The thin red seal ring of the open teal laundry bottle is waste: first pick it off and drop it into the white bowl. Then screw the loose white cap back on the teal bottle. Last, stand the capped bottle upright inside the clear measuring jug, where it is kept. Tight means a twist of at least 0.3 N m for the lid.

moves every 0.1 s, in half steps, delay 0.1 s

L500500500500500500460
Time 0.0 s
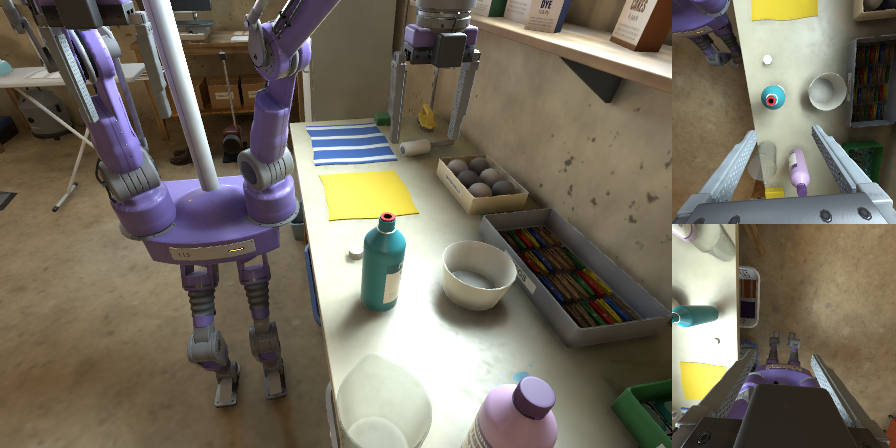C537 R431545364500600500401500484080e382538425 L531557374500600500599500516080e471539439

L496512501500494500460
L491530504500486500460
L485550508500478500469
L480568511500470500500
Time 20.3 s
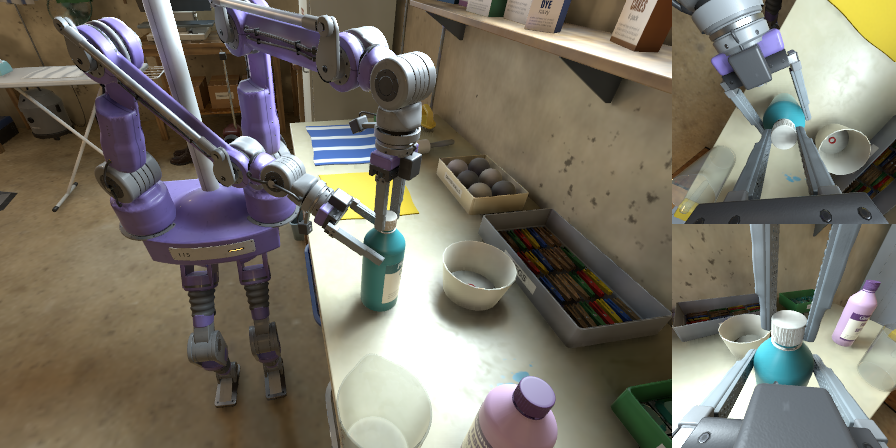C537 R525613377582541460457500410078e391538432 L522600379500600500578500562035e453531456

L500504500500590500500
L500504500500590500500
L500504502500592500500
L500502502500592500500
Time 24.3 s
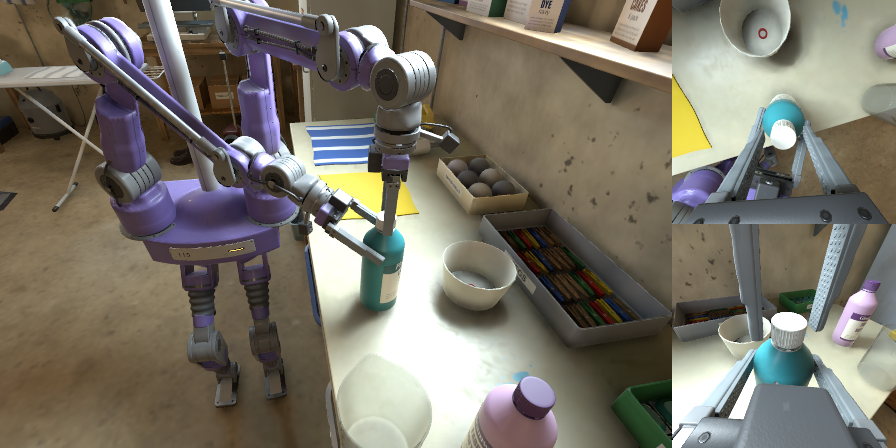C537 R525613377582541460457500410077e391538432 L522597379500600500492500400055e453531456

R500498500 L553450525500480498500
R499480494 L578466533500472500500
R498458482500502500500 L591484538502466500500
R496434466500506498500 L592492540502464500500
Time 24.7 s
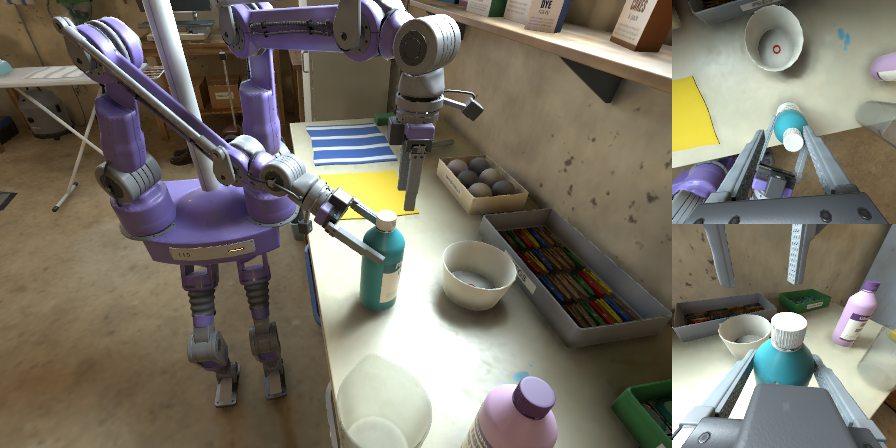C537 R525610376582541461457500410077e389537433 L535588384500600500508500400055e458532452

R493418452498508499500 L587492539500468500500
R492418438498508499500 L569494531500476500500
R491422428500508498500 L546498520501482498500
R489428418500510498500 L523500509501490498500
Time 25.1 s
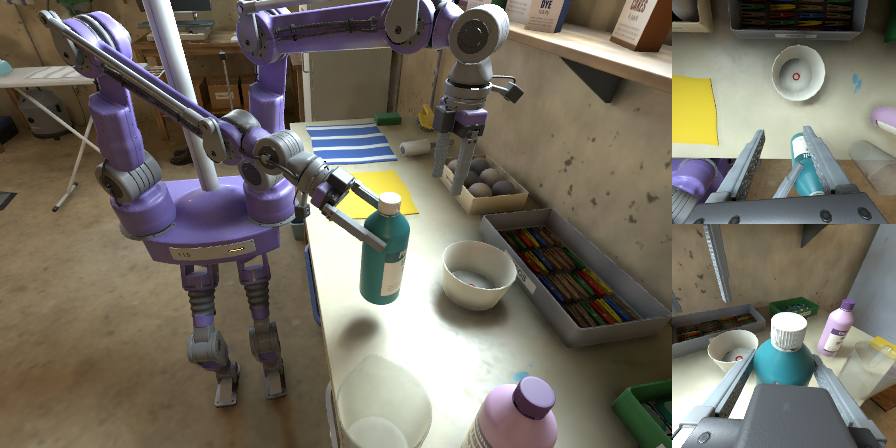C537 R523594365580541456452500412077e384536433 L552587392500600500530500405055e466534448

R489432416500512498500 L507498503
R488436412500512498500
R487442411500512500500
R488452404498512500500
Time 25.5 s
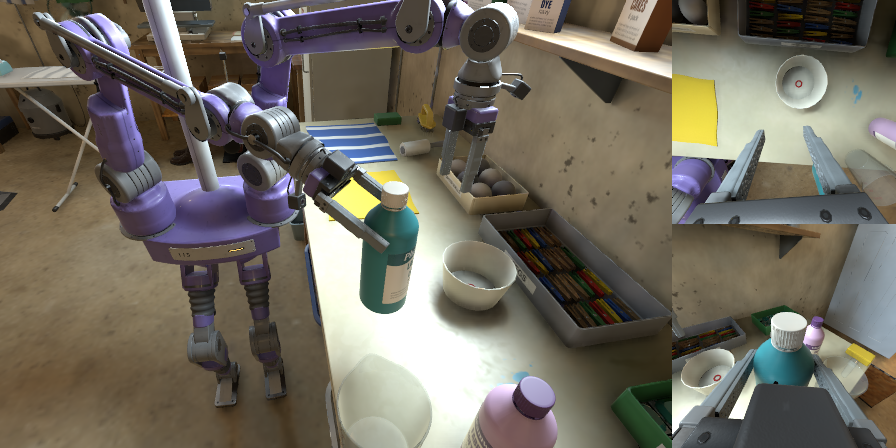C537 R521579346576541450445500417077e386537430 L554586393500600500533500406055e467535448

R487462400498514499500
R486472396500514498500
R486482396500514498500
R486492398500514498500
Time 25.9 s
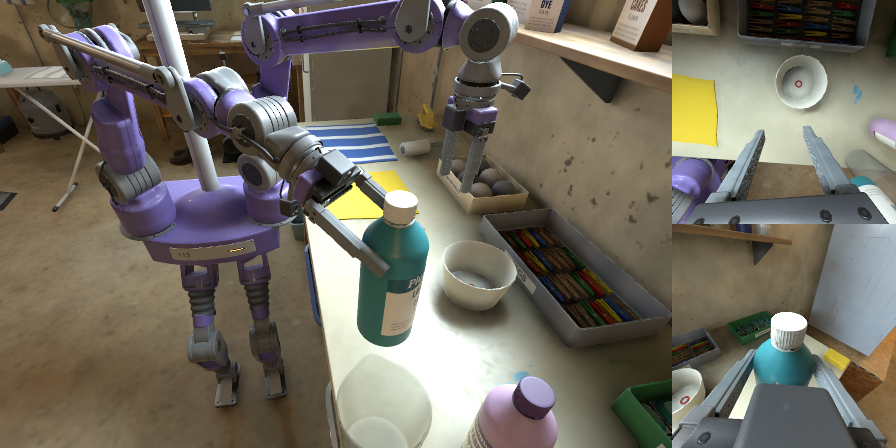C537 R518572323570541442437500423077e393543422 L554586393500600500533500405055e467535448

R488498404500514500500
R490500424500510500500
R492498448500508500500 L500500502
R494498475
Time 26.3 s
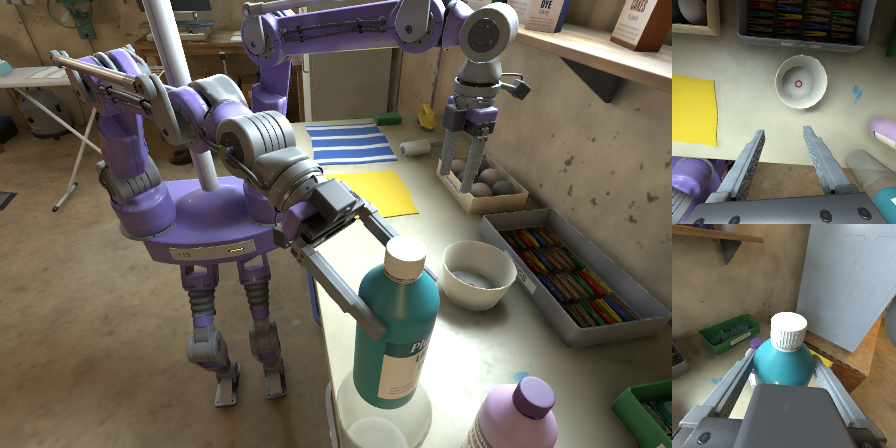C537 R516572304565541436430500429077e399550414 L554586393500600501533500405055e467535448

hold
hold
hold
hold
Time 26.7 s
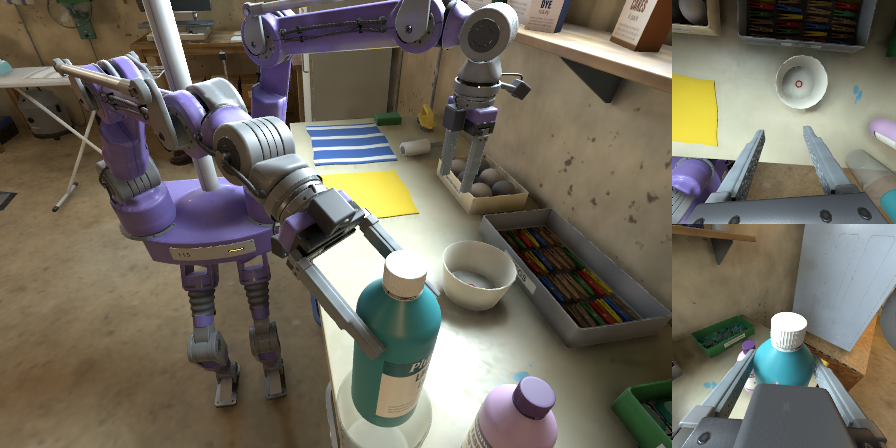C537 R516572302564541435429500430077e400550413 L554586393500600501533500405055e467535448

R500516500
R502538500
R500554500
R500564500
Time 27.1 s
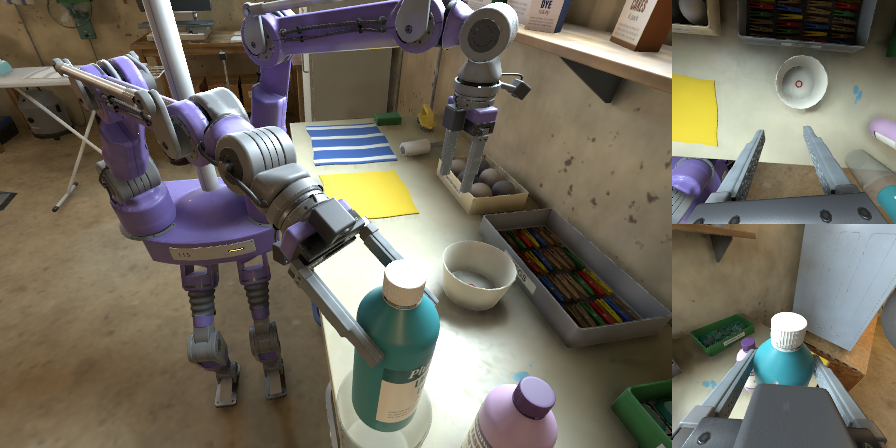C537 R516577302564541435429500430077e400550413 L554586393500600501533500405055e467535448

R500568500500500500500
R500572502
R499572502
R498572500
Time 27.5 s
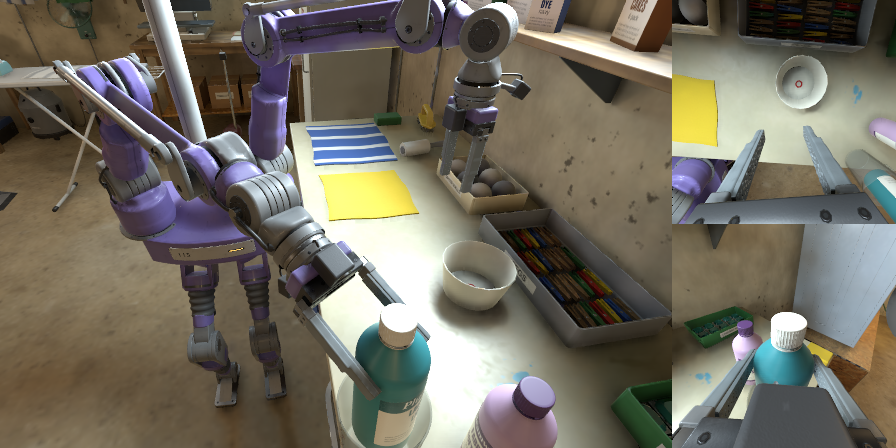C537 R516593302564540435429500430077e400552412 L554586393500600501533500405055e467535448

R500568500
R500560502
R499544502
R498528500
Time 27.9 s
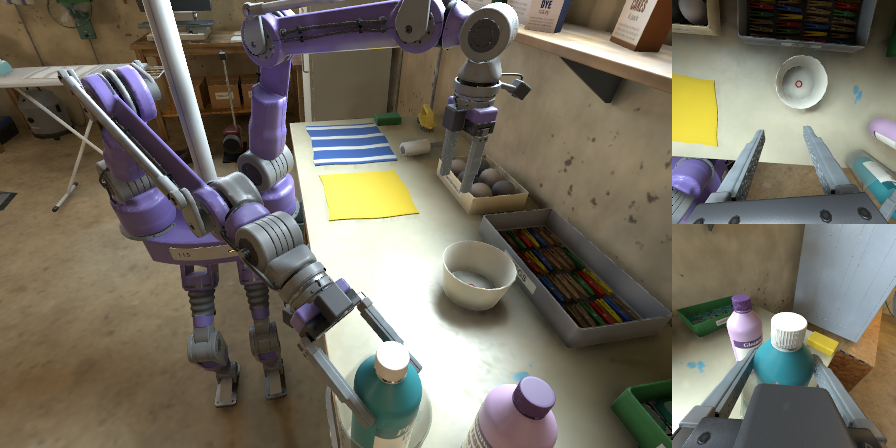C537 R516608302564541435429500430077e402554410 L554586393500600501533500405055e467535448

R498520500 L498500500
R500516500
hold
hold
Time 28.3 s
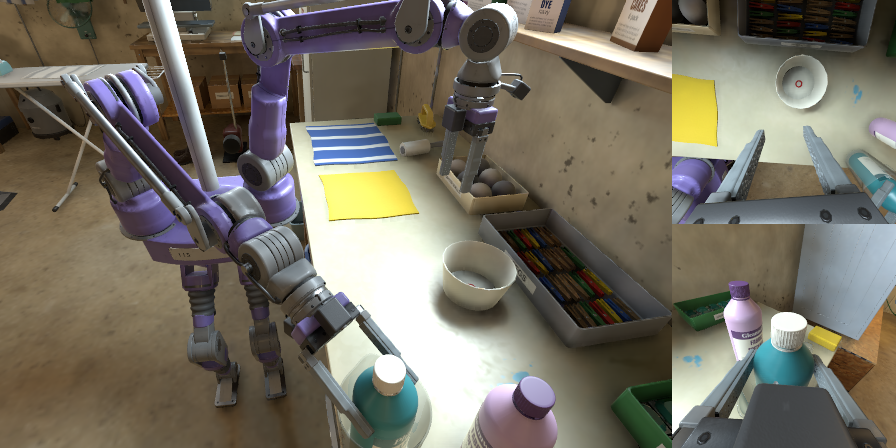C537 R516612302564541435429500430077e403555409 L554587393500600501533500405055e467534448

hold
R498500500500500500510
hold
R499494502
R495480505
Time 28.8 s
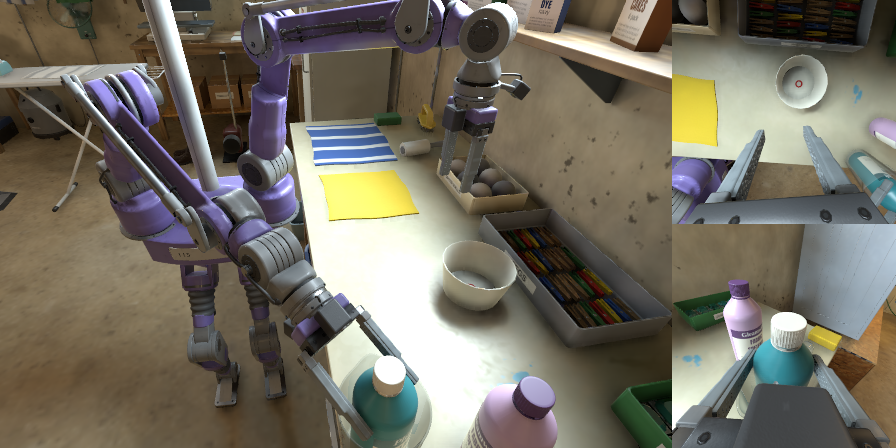C537 R516612302564541435429500430080e403555409 L554586393500600501533500405055e467534448

R485468516
R472462529
R461458542
R451456553
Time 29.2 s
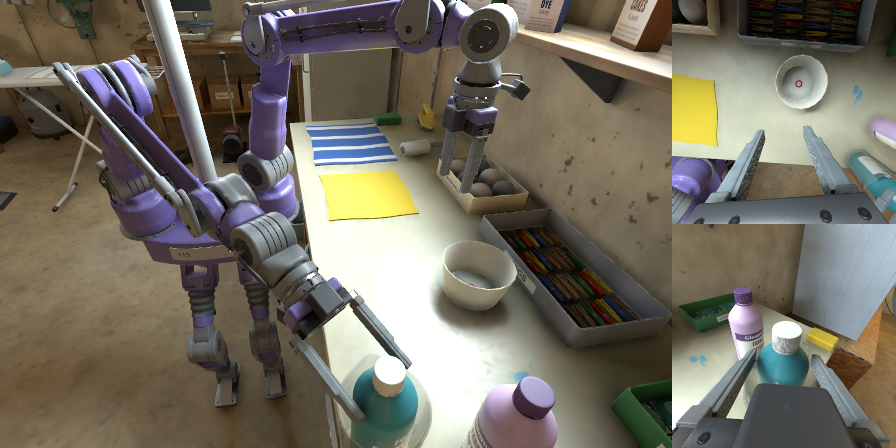C537 R511605306564541435429500430080e397548415 L554587393500600501533500405055e467534448

R445458556
R447462554
R459470543
R472478529
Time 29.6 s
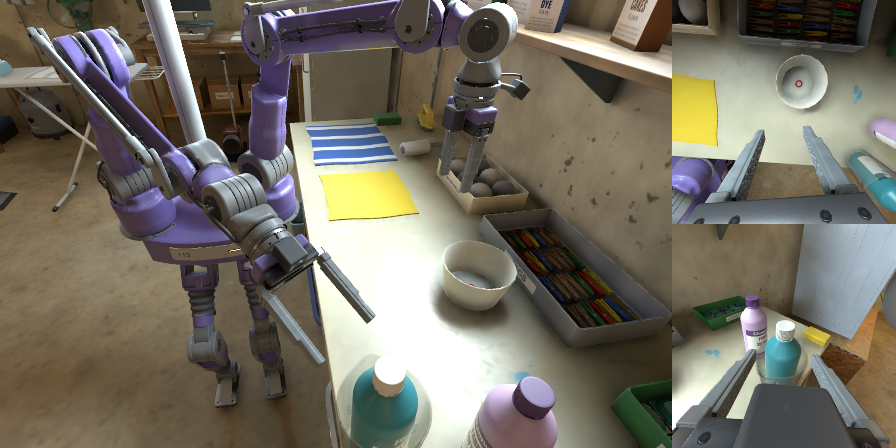C537 R500596318564541435429500430080e385538425 L554586393500600501533500405055e467534448

R485488516
R495496505
hold
hold
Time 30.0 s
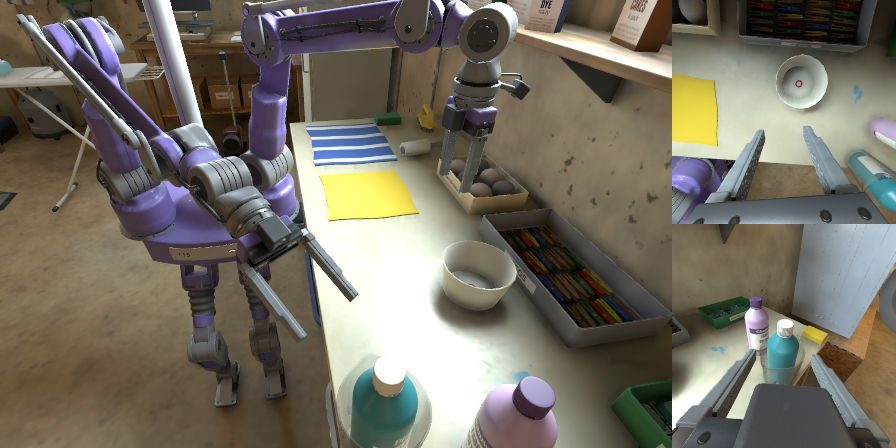C537 R497594321564541435429500430080e383537427 L554587393500600501533500405055e467534448

hold
hold
hold
hold
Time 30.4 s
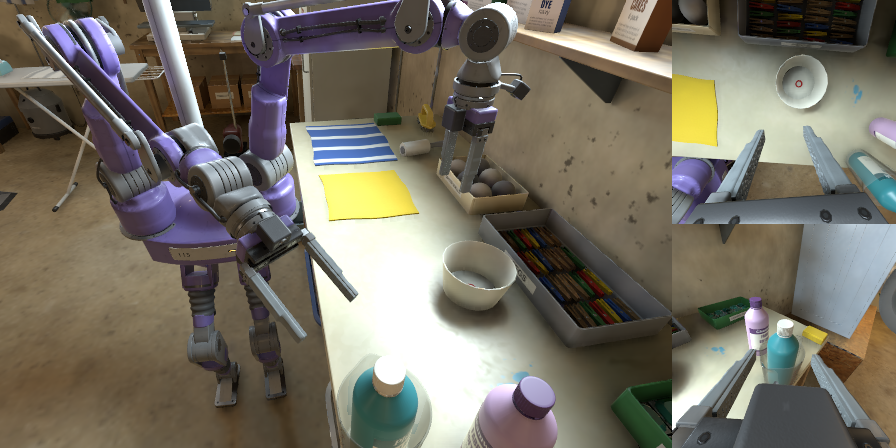C537 R497594321564541435429500430080e383537427 L554586393500600501533500405055e467534448

hold
hold
hold
hold
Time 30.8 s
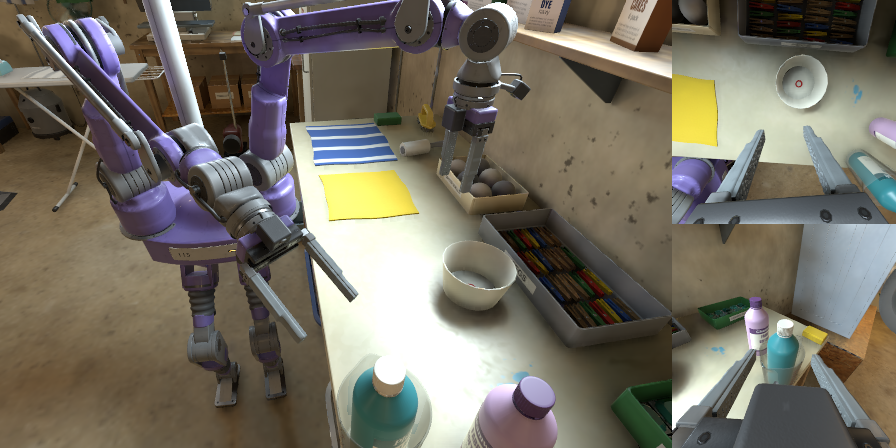C537 R497594321564541435429500430080e383537427 L554586393500600501533500405055e467534448

done
